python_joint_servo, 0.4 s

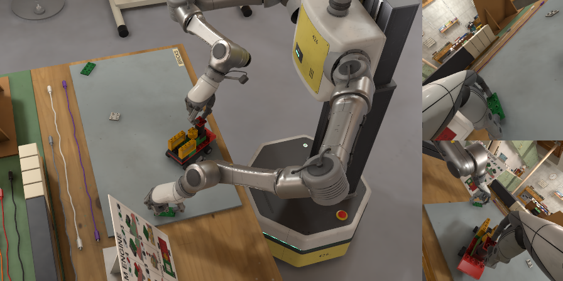R joints 78 31 -74 129 43 -88 84, 515 90 140, 4 1 -100, 88 47 4, 6, tips 17 36 122, 18 68 123, 7 49 68, -12 47 60. L joints 69 72 -90 106 53 -35 52, 690 316 23, 0 0 -100, -95 32 0, 28, tips 15 -19 122, 17 -80 123, 7 -47 70, -11 -45 62. Torso joints 601. Base. Camera 900 1288 1518, -22 -61 -76, -96 29 4
right.servo_j([1.354, 0.538, -1.286, 2.250, 0.746, -1.540, 1.462])
right.gripper.move(0.006)
right.move_thumb(0.017, 0.036, 0.122)
right.move_index(0.018, 0.068, 0.123)
right.move_middle(0.007, 0.049, 0.068)
right.move_ring(-0.012, 0.047, 0.060)
left.servo_j([1.213, 1.260, -1.571, 1.850, 0.931, -0.610, 0.910])
left.gripper.move(0.028)
left.move_thumb(0.015, -0.019, 0.122)
left.move_index(0.017, -0.080, 0.123)
left.move_middle(0.007, -0.047, 0.070)
left.move_ring(-0.011, -0.045, 0.062)
torso.move(0.601)
base.move(0.000, 0.000, 0.000)

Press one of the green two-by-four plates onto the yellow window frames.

right.servo_j([1.367, 0.561, -1.262, 2.260, 0.777, -1.542, 1.450])
right.gripper.move(0.009)
right.move_thumb(0.017, 0.033, 0.122)
right.move_index(0.018, 0.070, 0.123)
right.move_middle(0.007, 0.048, 0.068)
right.move_ring(-0.012, 0.046, 0.061)
left.servo_j([1.398, 1.336, -1.604, 1.937, 1.206, -0.630, 0.664])
left.gripper.move(0.013)
left.move_thumb(0.015, -0.027, 0.121)
left.move_index(0.018, -0.072, 0.121)
left.move_middle(0.007, -0.048, 0.068)
left.move_ring(-0.011, -0.045, 0.061)
torso.move(0.599)
